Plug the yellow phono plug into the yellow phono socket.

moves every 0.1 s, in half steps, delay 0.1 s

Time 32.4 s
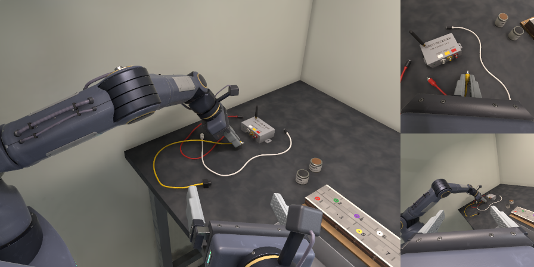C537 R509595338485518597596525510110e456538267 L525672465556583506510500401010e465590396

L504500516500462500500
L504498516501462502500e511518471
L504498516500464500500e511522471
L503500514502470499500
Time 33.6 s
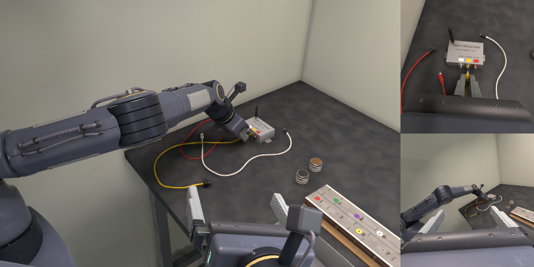C537 R509595338485518597596525510110e456538267 L530673473547583531555500417010e468598389

hold
hold
L501498502500498500500
L502498503500496500500
L505498504
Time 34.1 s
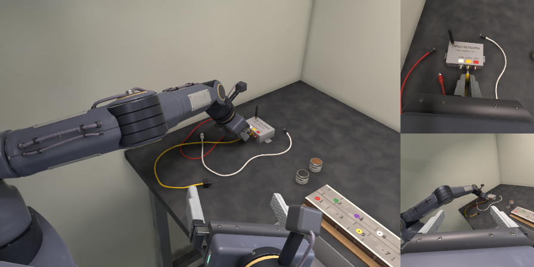C537 R509595338485518597596525510110e456538267 L530673473547583531556500417010e469598389

L506498506
L508498507
L509498509
L509498509
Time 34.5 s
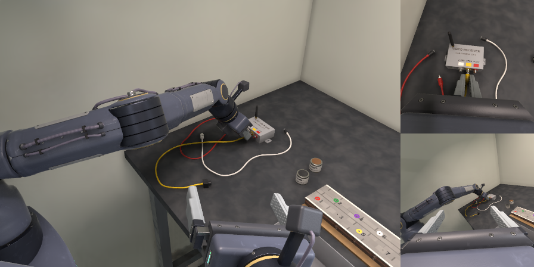C537 R509595338485518597596525510110e456538267 L532673474546583531557500418010e469600391

L512496509
L513496511
L516496512
L517496514
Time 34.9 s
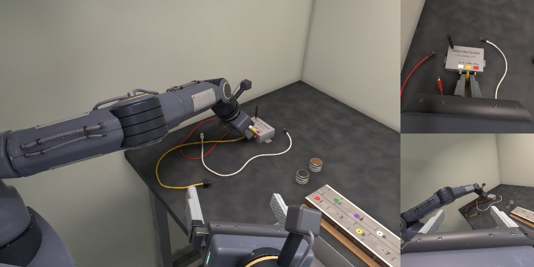C537 R509595338485518597596524510110e456538267 L534673475545584531556500417010e468601393

L513496511
hold
hold
L506496506
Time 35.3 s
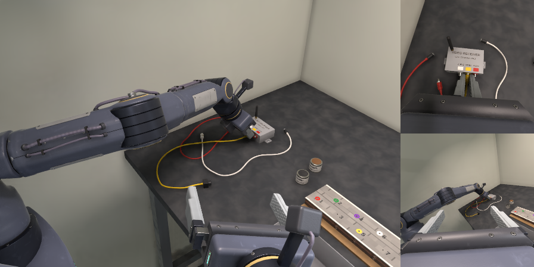C537 R509595338485518597596524510110e456538267 L534673475545584530557500418010e468602394

L502498503
L498498501
L497498499
L496498497
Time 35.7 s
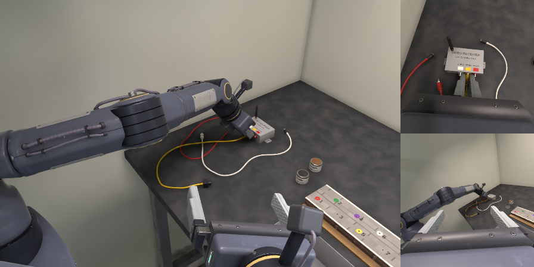C537 R509595338485518597596525510110e456538267 L534673475546583531556500417010e469601393

Le503506496
R497498499
hold
L497498499498500501510
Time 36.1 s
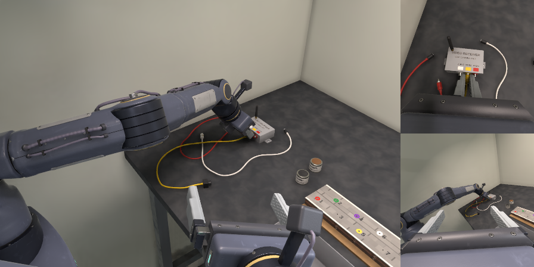C537 R509595338485518597596525510110e456538267 L534673475547583532557500418010e469601392

L496498497498500501504
hold
hold
hold
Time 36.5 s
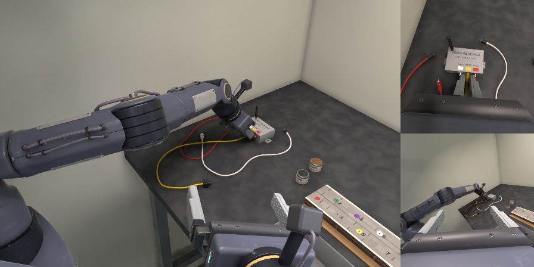C537 R509595338485518597596524510110e455538267 L534673475546583531557499418020e469601392

L498500501
L497496502500500500506
L495486498
R496498500 L490472494500500500518
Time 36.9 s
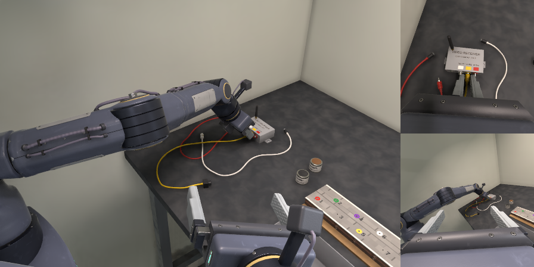C537 R509595338485518597596525510110e456538267 L533672475546583531557500418020e469600392

L483458489
L476448486500500500509
L475444484
L478448485500500500503e493468474
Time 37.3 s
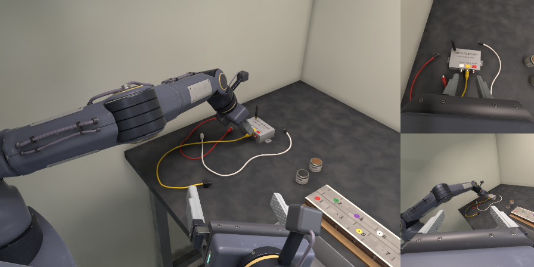C537 R509595338485518597596525510110e455538267 L529662472546583531557499418041e467592387

L483462491
L488476495
L492486498
hold
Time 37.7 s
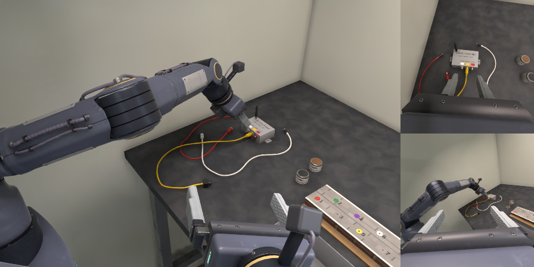C537 R509595338485518597596525510110e455538267 L527657471546583531557500418044e466588384

hold
hold
hold
hold
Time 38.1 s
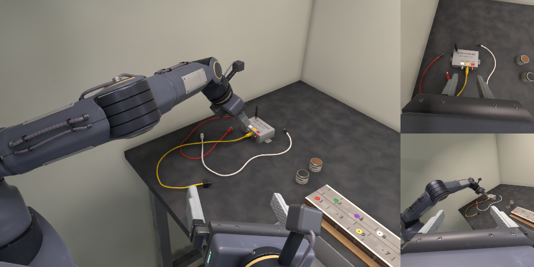C537 R509595338485518597596525510110e455538267 L527656471546583531557500418044e466588384

hold
hold
hold
hold
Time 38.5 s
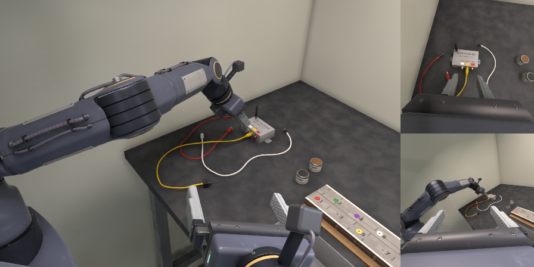C537 R509595338485518597596525510110e455538267 L527656471546583531557500418044e466588384

done
